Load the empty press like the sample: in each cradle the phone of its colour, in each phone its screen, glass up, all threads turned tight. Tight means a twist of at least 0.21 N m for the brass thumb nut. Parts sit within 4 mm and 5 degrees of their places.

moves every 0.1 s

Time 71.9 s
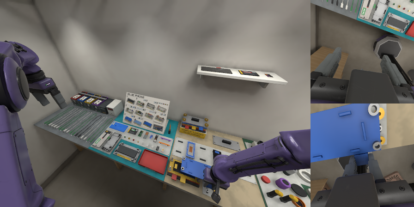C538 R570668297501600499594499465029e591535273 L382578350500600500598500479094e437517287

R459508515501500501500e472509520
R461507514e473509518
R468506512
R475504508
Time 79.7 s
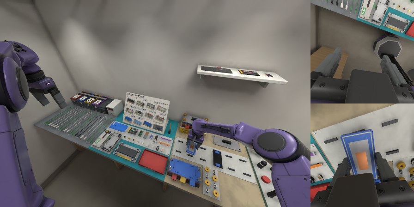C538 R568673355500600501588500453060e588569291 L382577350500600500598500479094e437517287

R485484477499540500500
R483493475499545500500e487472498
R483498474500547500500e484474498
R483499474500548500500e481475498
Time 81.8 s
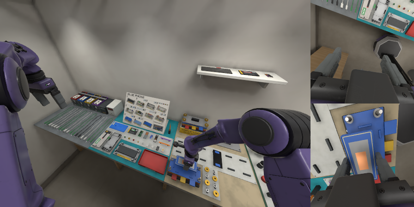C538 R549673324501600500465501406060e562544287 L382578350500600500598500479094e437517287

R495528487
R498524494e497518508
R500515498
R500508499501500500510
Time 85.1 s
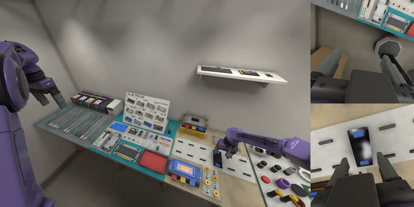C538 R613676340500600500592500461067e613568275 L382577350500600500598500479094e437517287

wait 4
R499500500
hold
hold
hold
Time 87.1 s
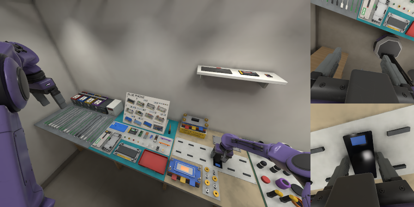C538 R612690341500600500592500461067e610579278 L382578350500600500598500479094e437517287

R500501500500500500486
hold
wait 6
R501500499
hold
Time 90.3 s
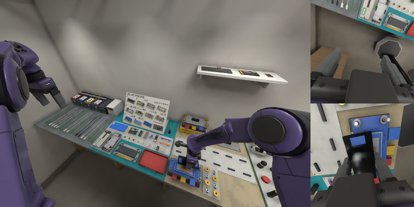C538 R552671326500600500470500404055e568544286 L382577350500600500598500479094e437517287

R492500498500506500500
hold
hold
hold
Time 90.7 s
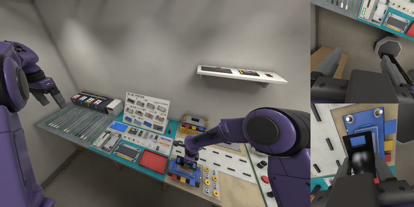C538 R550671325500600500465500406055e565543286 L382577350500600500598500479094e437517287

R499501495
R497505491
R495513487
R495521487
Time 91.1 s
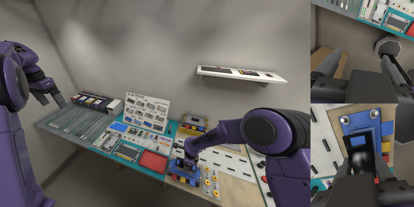C538 R549673323500600500465500406055e564544287 L382577350500600500598500479094e437517287

R496523490
R498521495
R500513498
R500507499500500500506
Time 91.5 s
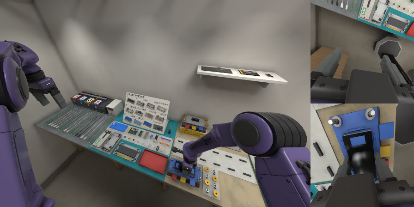C538 R548680321500600500465500406055e561548289 L382577350500600500598500479094e437517287

hold
hold
R500500500
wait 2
R500493500
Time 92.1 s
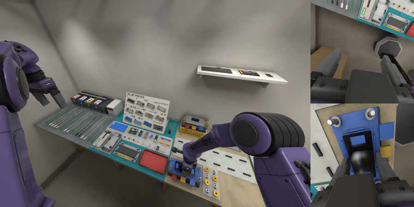C538 R548680321500600500465500406061e561549289 L382577350500600500598500479094e437517287

R501485500
R502472500
R505463501500498500500
R518466504500491500500e526477486
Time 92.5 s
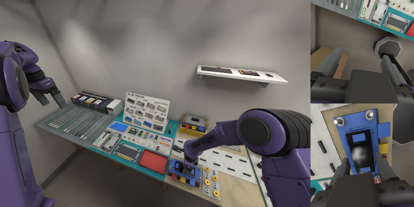C538 R549675321500600500466500406061e562543286 L382577350500600500598500479094e437517287

R533476507500483500500
R550490510500475500500
R562498513500470500500
R568503514500467500500
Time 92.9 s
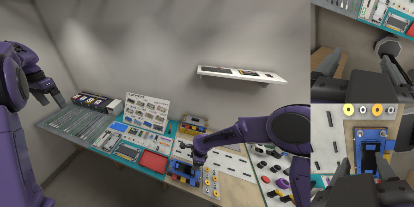C538 R562667324500600500489500401061e577540283 L382577350500600500598500479094e437517287

R571505514499466500511e565520489
R571505514500465500500e563524486
R571505515500465500500e559527483
R571504515500465499500e553528481
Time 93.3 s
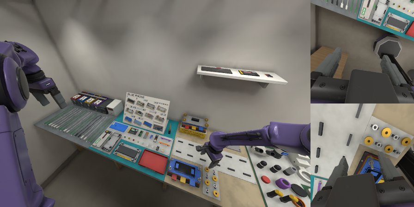C538 R582669328499600500523500403072e597547279 L382578350500600500598500479094e437517287

R571504515500465499500
R572504515500465499500
R571504514500464500500
R571504514500464500500
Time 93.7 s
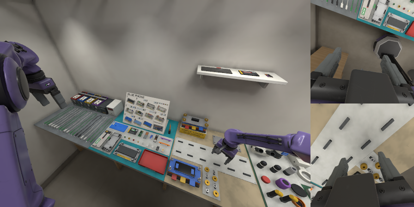C538 R607670334500600499562500422072e611558273 L382578350500600500598500479094e437517287

R571504514501465500500
R568504513501467499500
R562504512501470499500
R548503510500476499500
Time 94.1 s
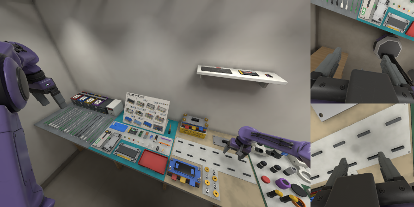C538 R627671338500600500585500447072e617569270 L382578350500600500598500479094e437517287

R534502507500482499500
R518501505
hold
hold
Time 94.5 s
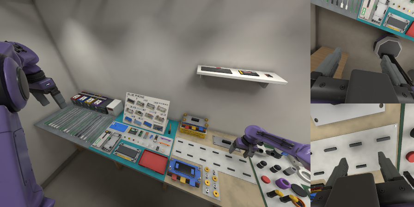C538 R638672340500600499594500465072e617574271 L382578350500600500598500479094e437517287

hold
hold
B504500500
B516500500
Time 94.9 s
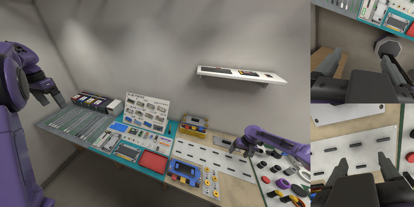C537 R638672341501600500594499465072e617574271 L382577351500600500598500479094e437517287

B532500500
B546500499
B554500498
B555500498
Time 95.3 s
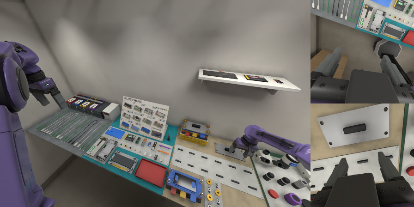C538 R638672340501600500594499465072e617574268 L382578350500600500598500479094e436517283

B548500499
B535500500
B518500500
hold
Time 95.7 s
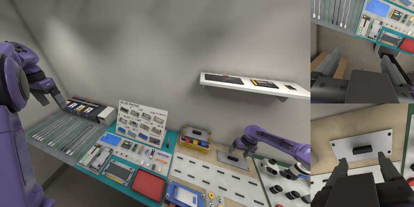C538 R638673339501600499594499465072e617574269 L382578350500600499598500479094e436517285

hold
hold
hold
hold
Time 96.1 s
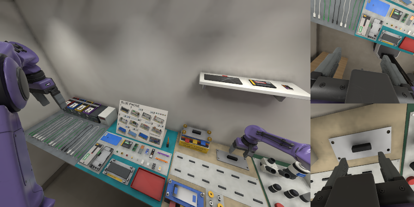C538 R638672340501600500594499465072e617574272 L382577350500600500598500479094e437517287

hold
hold
hold
R500504499
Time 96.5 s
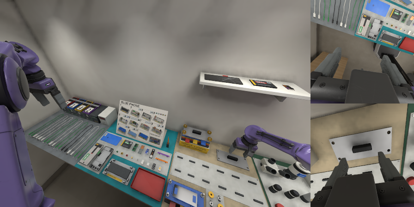C538 R638672340501600500594499465072e617574271 L382578350500600500598500479094e437517287

R500511501
R500522502
R500530502
R501536501
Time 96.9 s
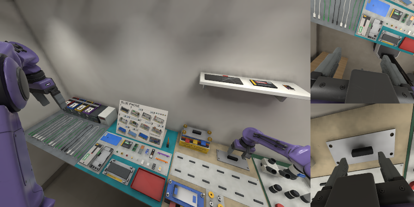C538 R638679340501600499594499465072e616578273 L382578350500600500598500479094e437517287

R500537501
R500531501
R500524501
hold
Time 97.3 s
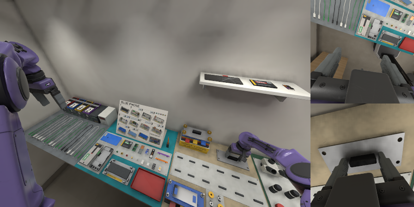C538 R638689341500600499594499465072e613587276 L382578350500600500598500479094e437517287

hold
R500501500
hold
R500501500500500500478
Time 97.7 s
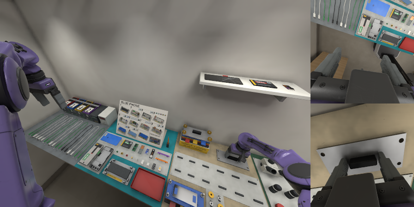C538 R638690341501600500594499465069e612589276 L382578350500600500598500479094e437517287

hold
R500500500
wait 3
R500494500
R500486499
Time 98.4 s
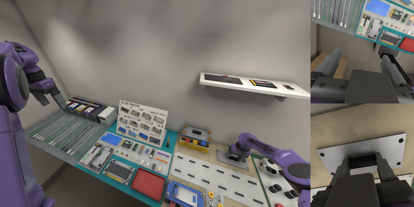C538 R638690341501600500594499465060e612588276 L382578350500600500598500479094e437517287

R498471493
R494459483
R488455467e529443465
R482458452
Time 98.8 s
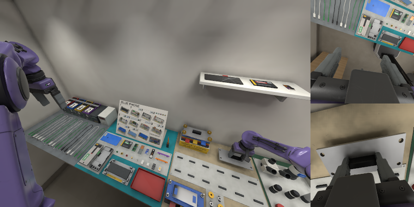C538 R637680336501600500594499465060e618576270 L382578350500600500598500479094e436517286

R478463442
R473467440
R463472449
R452478462e504468471
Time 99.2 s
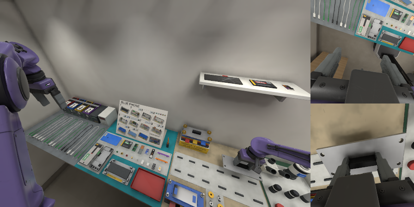C538 R629669319501600500594499465060e625559255 L382578350500600500598500479094e436517287

R441485482
R434491499
R431495511e476484530
R429498516e471487536
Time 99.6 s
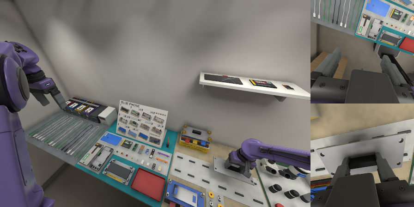C538 R610665316501600500593499465060e621551257 L382578350500600500598500479094e437517287

R429499516e469491537
R429499516e465492538
R429498517e462494537
R429498517500499500500e460497536
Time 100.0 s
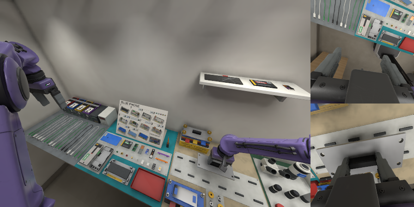C538 R587665321501600499593499465060e610549269 L382578350500600500598500479094e437517287

R429498518
R430499517
R433499517
R439499514e462506524
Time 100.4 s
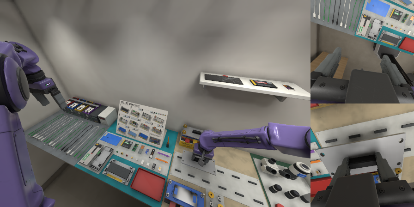C538 R565665327502600499594498465060e596548280 L382578350500600500598500479094e437517286

R452498512
R466498508
R481498505
hold
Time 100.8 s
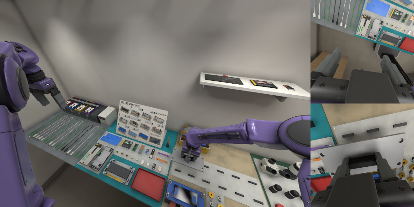C538 R552665330501600499594498465060e588550285 L382578350500600500598500479094e437517286

hold
hold
hold
B496500500
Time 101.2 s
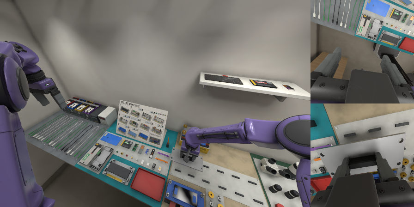C538 R551665330501600499594499465060e587550285 L382578350500600500598500479094e437517287

B485500500
B469500500
B455500500
B446500500
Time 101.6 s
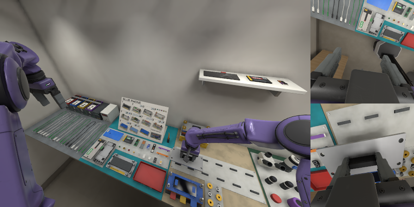C538 R551666330501600499594499465060e587550286 L382578350500600499598500479094e437517288

B443500500
B445500499
B454500499
R501501503 B468500499
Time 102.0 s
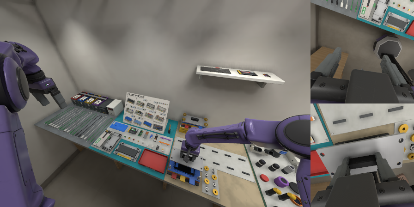C537 R551665331501600500594499465060e588550288 L382577351500600500598500479094e437517290

B485500500
hold
hold
hold
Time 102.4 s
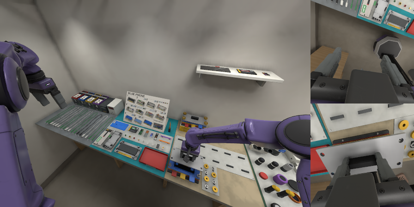C538 R551665330501600499594499465060e587550284 L382578350500600500598500479094e436517286

hold
hold
hold
hold
